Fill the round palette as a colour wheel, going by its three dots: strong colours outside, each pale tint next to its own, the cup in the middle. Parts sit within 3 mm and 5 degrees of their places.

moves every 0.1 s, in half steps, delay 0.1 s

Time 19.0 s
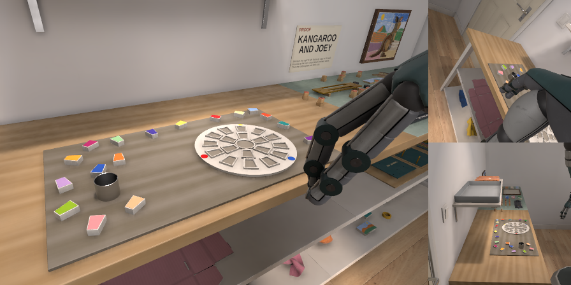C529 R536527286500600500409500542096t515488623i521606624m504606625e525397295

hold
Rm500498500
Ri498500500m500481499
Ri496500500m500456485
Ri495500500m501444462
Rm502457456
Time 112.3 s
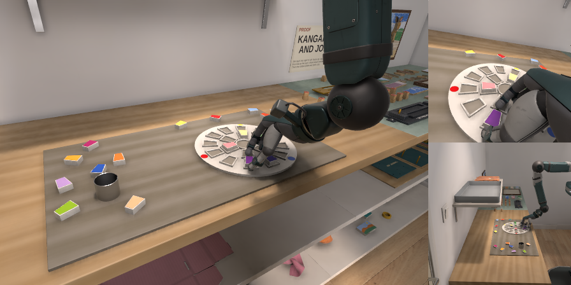C529 R524570369452588505499494600021t515521625i515572626m507543572e542441355

Ri500499500
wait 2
R500488500
R500474500t500498500i500503500
R491468498501496498500
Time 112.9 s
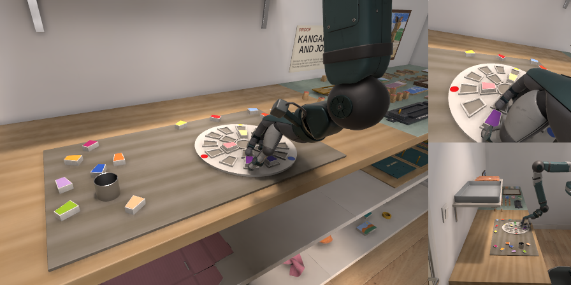C529 R524569369452588504499494600021t515522625i515572626m507544574e542440355

R478468494501492498500i500502500
R457472489500486497500
R434478485498480496500
R408484478498472493500
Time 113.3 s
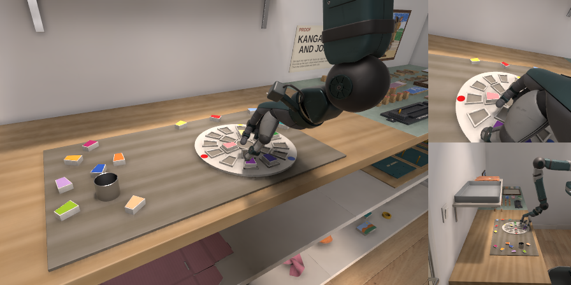C529 R520562368453588502493494600024t515520625i515574626m507544574e540433352

R389488472499468492500
R376490469502464491500
R369494468502464491500
R366496465502466491500
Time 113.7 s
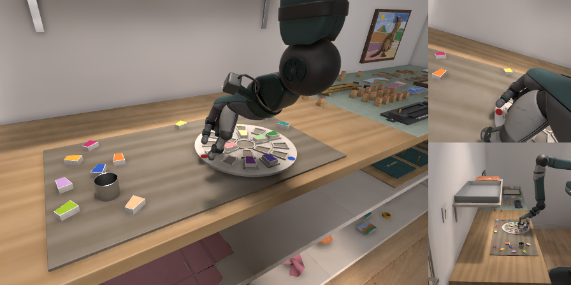C529 R499560363459591493471495596024t515520625i515574626m507544574e529427342

R367500464502468491500
R367502464502468491500
R367506464502470491500
R371508465504474493500
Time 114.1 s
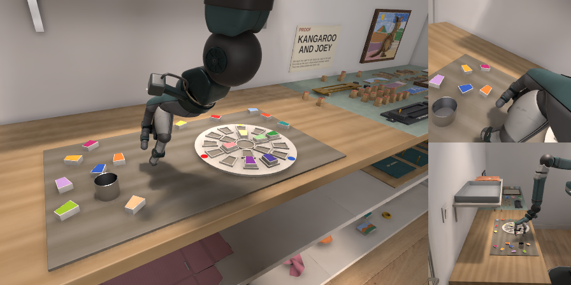C529 R471560356468594486449496586024t515520625i515574626m507544574e519427331

R382510469504476495500
R399514473504480495500
R421518479503484497500
R447526485501490498500
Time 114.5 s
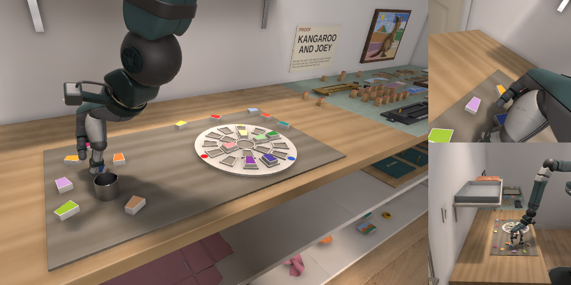C529 R447563349476596483434497575024t515520625i515574626m507544574e512434322

R468528491501494498500
R485520495
hold
hold
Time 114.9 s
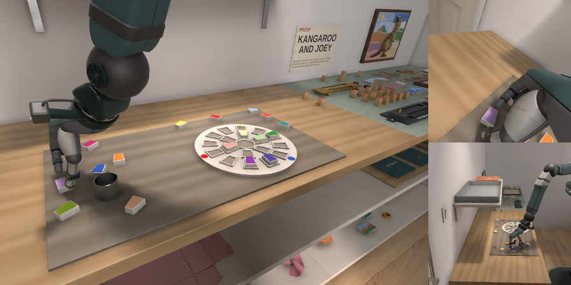C529 R439568347479596482430498571024t515520625i515574626m507544574e510441320

hold
R491504508
R483510514
R488518511
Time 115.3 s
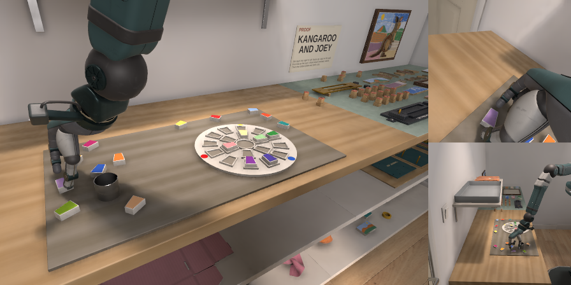C529 R437568348478596483430497571024t515520625i515574626m507544574e510442320

R496518505t500506500i500494500
R500514500
R500508500t500506500i500493500
Rt500505500i500493500
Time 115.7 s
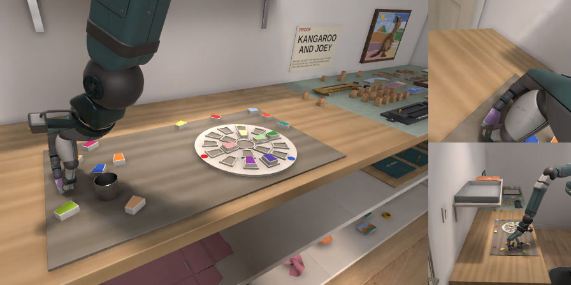C529 R436571349478596483430497572017t515524625i515569626m507544574e510447320

Rt500502500i500496500
Rt501504499i501495499
R500502500t501505498i501494498m500500497
R500502500t501508498i501492498
Rm500500497
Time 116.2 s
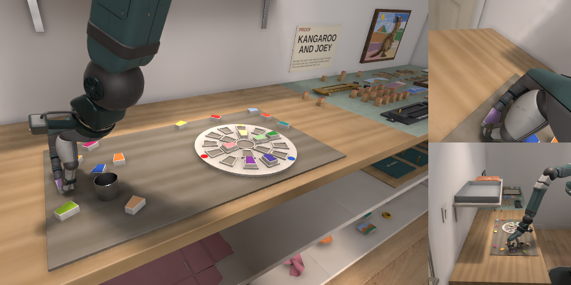C529 R436572349478596483430497572015t515525625i515567626m507544573e510447320

Rm500500497
R500498500
R500484500t500507499m500500497
R502470501
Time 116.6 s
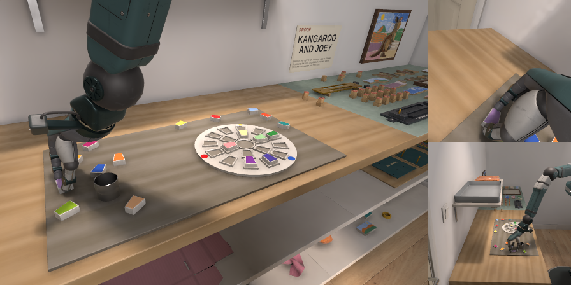C529 R436572349478596483430497572014t515526624i515566626m507544569e510447320

R510464504499502502500
R525470508497506500500
R544478517497510497500
R566482525495512496500
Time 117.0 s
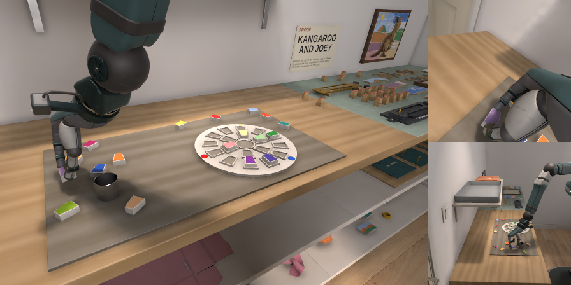C529 R439565350478596482432498574014t515526625i515566626m507544568e511440321

R592486535494518495500m500500499
R612486542491524495500
R625490545491526495500
R632492549491528495500
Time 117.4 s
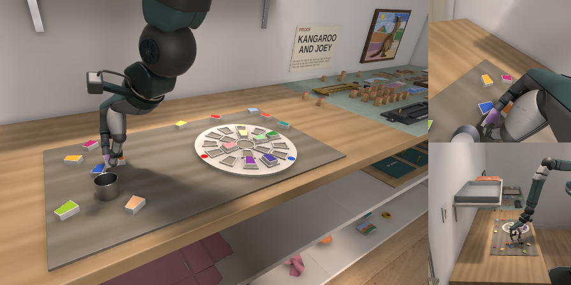C529 R459562357478596480443504582014t515526625i515566626m507544567e516431327

R635494551490532494500
R635496551490532494500
R638498551490534494500
R638500551490536496500
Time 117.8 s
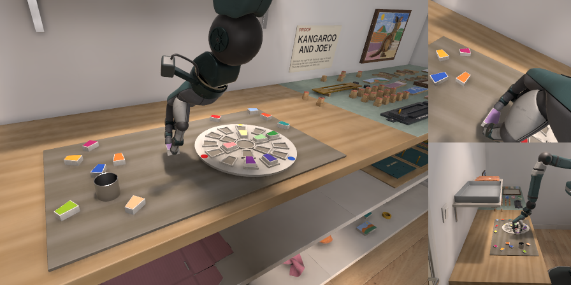C529 R487561367477595479463511592014t515526625i515566626m507544567e526423337

R633504552490536496500
R625506548491534495500
R608508541493530496500
R587512534494524498500
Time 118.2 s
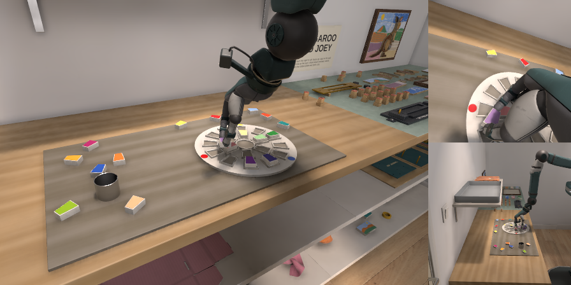C529 R513561376473594479488519598014t515526625i515566626m507544567e539420348

R561518524496516499500
R539520516497510497500
R519514509
R507506504500502500500
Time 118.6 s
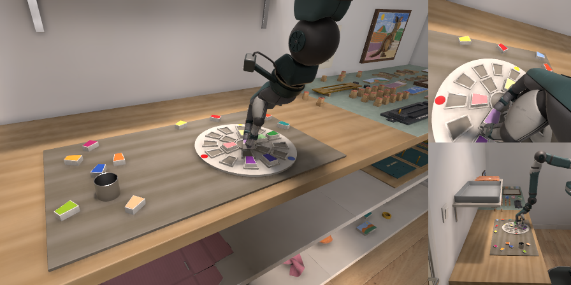C529 R524565380472594479499522598014t515526625i515566626m507544567e547422354

hold
R502500501
hold
hold
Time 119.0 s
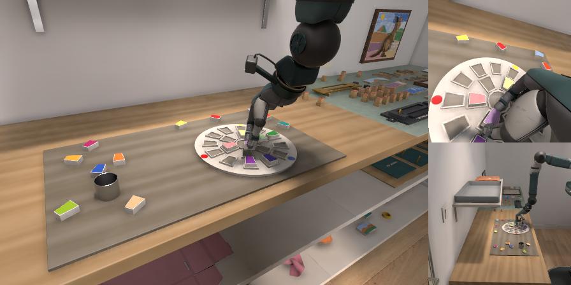C529 R524565381472594479499522598014t515526625i515566626m507544567e547423354

R500506500506500502500
R502514501510500506500
R503516500
R502514501503500503500
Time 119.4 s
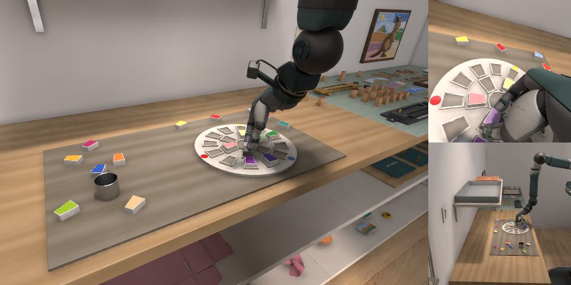C529 R524567381470594483499517599014t515526625i515566626m507544567e547425355

R500512500
R500510500t500506499i500495499
Rt500502500i500499500
Rt500499500i500502500
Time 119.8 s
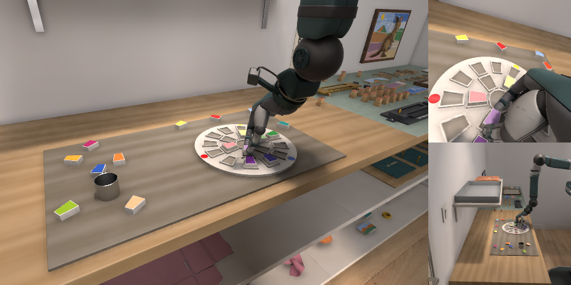C529 R524569381469594484499516599015t515524625i515565626m507544567e547428356

Rt500498499i500504500
R500502500500500500500t500497499i500507500
hold
Rt500498500i500503500
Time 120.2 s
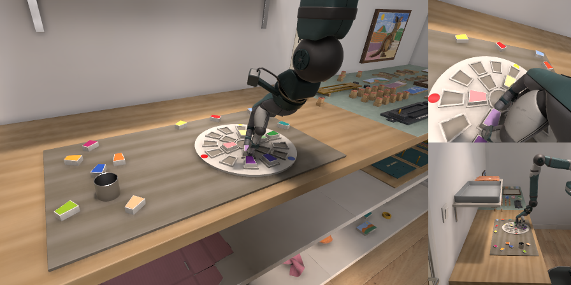C529 R524569381469594484499516599020t515521624i515570626m507544567e547428356

Rt501500500i500502500m500500502
Ri500501500m500500504
Rt500501500i500500499m500500505
Rt500501500i500499500m499500505
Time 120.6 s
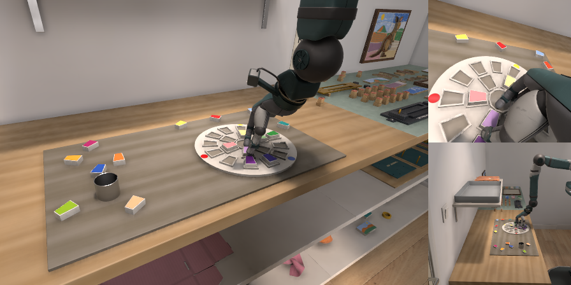C529 R524569381469594484499516599022t515521624i515573626m507544569e547428356

hold
hold
R500486500m500500501
R497474500i500499500m500500501
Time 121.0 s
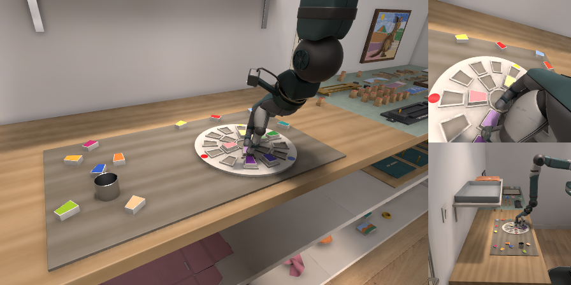C529 R524569381469594484499517599021t515521624i515572626m506544573e547428356

R486470501501494498500t500504499i500495499m500499500
R470474501501486496500t500503500i500497500m500500501
R442478503504474493500t500503500i500496500m500500499
R412484503508460488500i500500501m500500501
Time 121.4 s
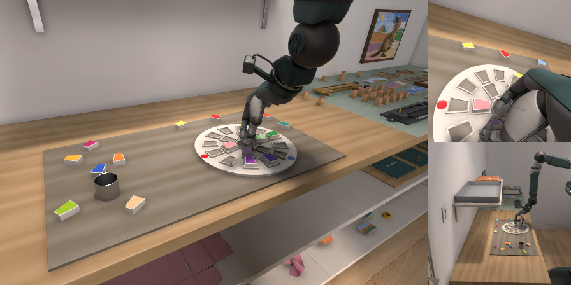C529 R520563381472595483493516598017t515524624i515569625m506543574e546423354

R381488503510448485500t500502500i500496499m500501500
R360492503514440483500t500500501i500501500m500500501
R347496502517436483500
R343498501520436486500t500499500
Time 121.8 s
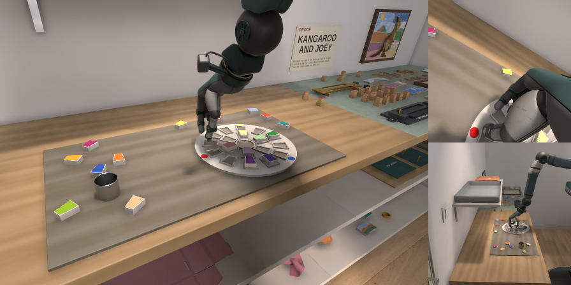C529 R496561382490598484457510590015t515525624i515568625m506543574e536423347

R343502498523436486500
R344504497526438488500
R347508497526442491500
R354510495527446494500
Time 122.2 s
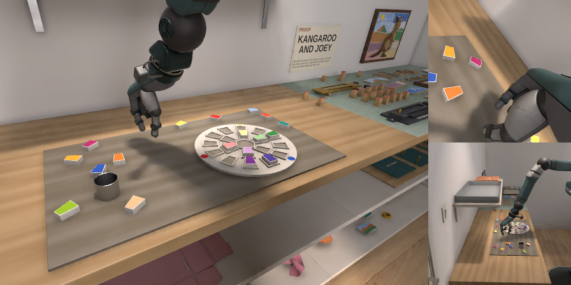C529 R464562383504600499422504563017t515524624i515569626m506543574e524432338

R372514495527454497500
R398518496523464498500
R429522496517474499500
R457524497510484501500
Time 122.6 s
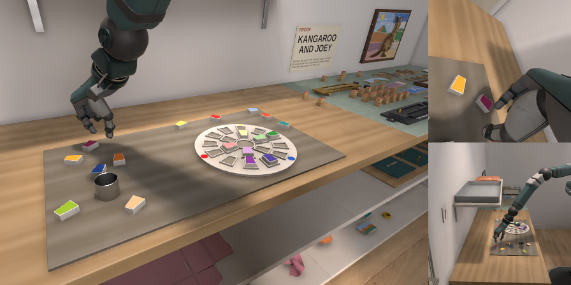C529 R439565383506598518407499536017t515524624i515569626m506543574e517449332

R480518499506494502500
hold
hold
hold
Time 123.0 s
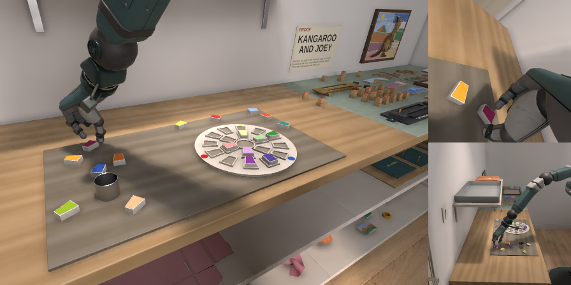C529 R435568383504598521405497532017t515524624i515569626m506543574e516457330

R490506505500500500500
R481510507
R485516505
R495518503t500505500i500494500
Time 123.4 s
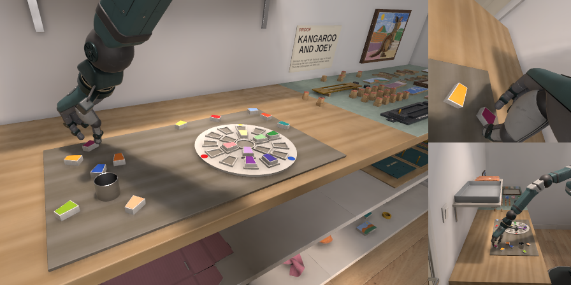C529 R433569384504598521405497531017t515524624i515569626m506543574e517462329

R500516500
R500508500i500494500
R500504500t500504500i500494500
Rt500504500i500494500
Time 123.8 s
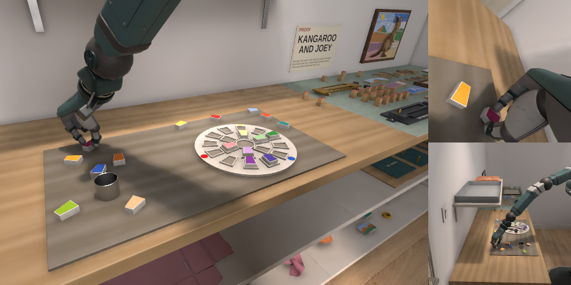C529 R433572385504598521405497531009t515529624i516563626m506543574e517467329

hold
Rt500502499i501496498
R502502501492510503500t500504499i501494498m500500497
R502502504483524507500
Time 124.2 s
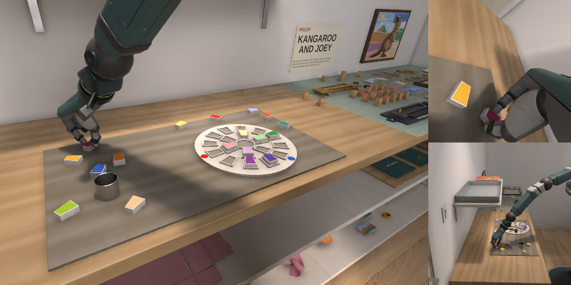C529 R433572385504598521405497532008t515529624i516561626m506543574e517467329

R503500505471542515500t501508499i501493499m500500497
R505500507462556523500m500500497
R505502507461564530500
R506504505461564535500t502506498m500500497
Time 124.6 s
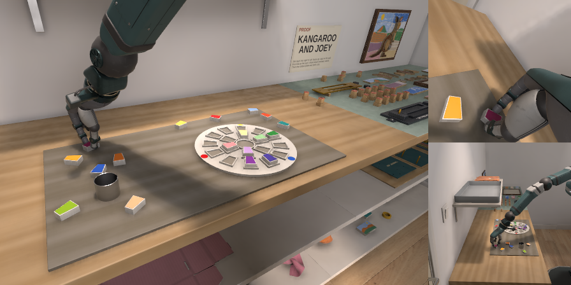C529 R433572385495600499421497562007t514530625i516560626m506544570e518468330

R509506505465564541500
R513508503466562548500m500500497
R513510501471560557500
R513510498476552564500
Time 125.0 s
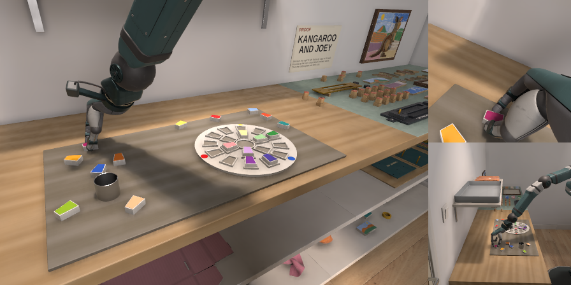C529 R433572385460590484458497591007t515530624i516560626m506544567e519464332

R511510496483540557500
R508508499489526543500t500505499i500495498
R506504500495512524500t500502500i500498500
R501498498t500499500i500501500
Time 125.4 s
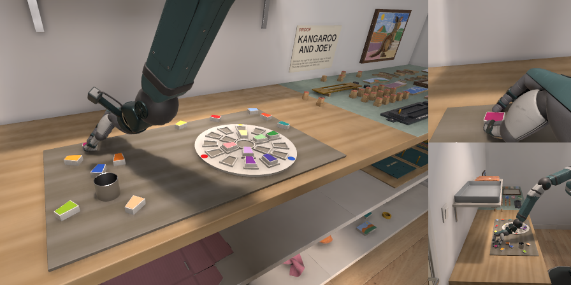C529 R434573385427568489483498599007t516530624i516560626m506544566e520468332

R500488500t500497500i500503500
R500480500t500500499i500500499
R499480502501496493500t500499500i500502500
R497490500504492483500t500492500i500511500m500500502
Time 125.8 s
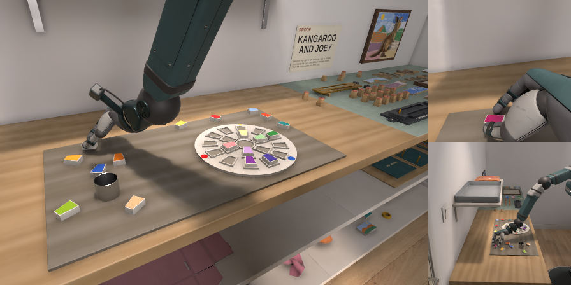C529 R434570385427567490484497599009t516528624i516562626m506544566e520466332

R496492502508482470500t500490501i500513500
R494492500511474457500t500493500m500500502
R493490502519460448500m500500506
R493490499526448443500
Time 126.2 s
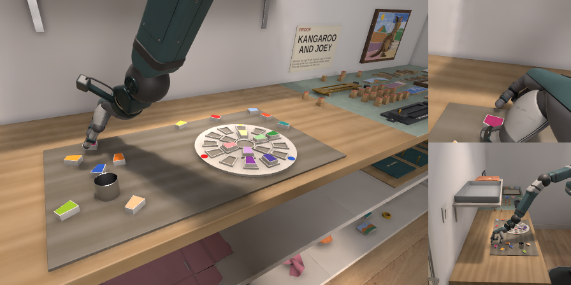C529 R434569385447584485469497595024t515520625i516574626m506544568e519461333

R493492499530438444500
R494492498535434448500m500500502
R497496495540430458500
R498496493544428464500
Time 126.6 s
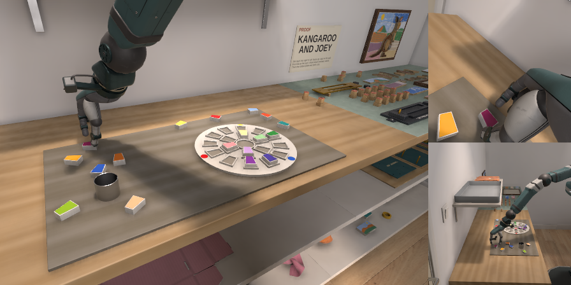C529 R434568385489599493429497570024t515520624i516575626m506543574e518460332

R499498492549428471500
R501498490552428476500
R504502490557432483500
R506502490560438489500
